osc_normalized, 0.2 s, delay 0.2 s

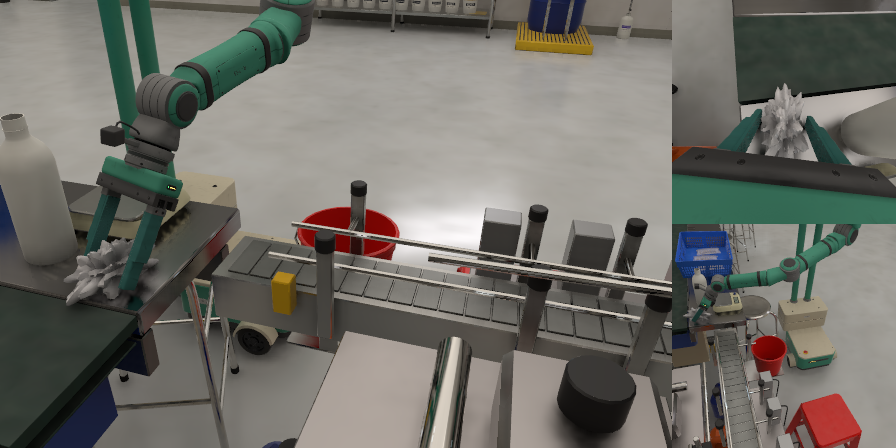R 129 -914 271, -17 -55 -82, -96 29 1, 81. Camera 656 -1477 754, -25 83 -50, 96 29 1

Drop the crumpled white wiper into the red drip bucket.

[0.009, 0.029, 0.129, -0.008, -0.008, -0.002, -0.08]
